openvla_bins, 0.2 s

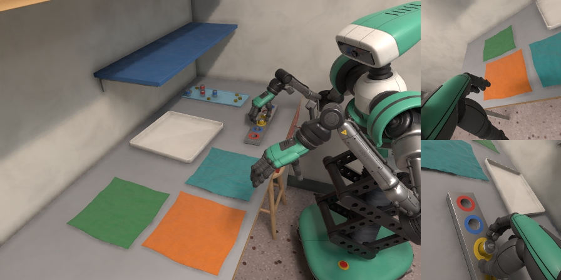R 237 -95 1400, 4 84 55, -96 19 -23, 45, tips 15 16 124, 24 76 125, 6 76 126, -10 41 65, -22 40 59. L 178 100 794, 5 83 56, 100 -2 -6, 96, tips 15 12 123, 21 -106 124, 4 -106 125, -12 -107 122, -28 -104 102. Base. Camera 760, -5 -83 -56

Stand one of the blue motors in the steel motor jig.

128 124 125 128 128 128 119 128 128 128 128 128 128 128 128 128 128 127 129 128 128 128 128 128 128 128 128 128 255 128 128 128 128 128 128 128 128 128 128 128 128 128 128 128 128 128 128
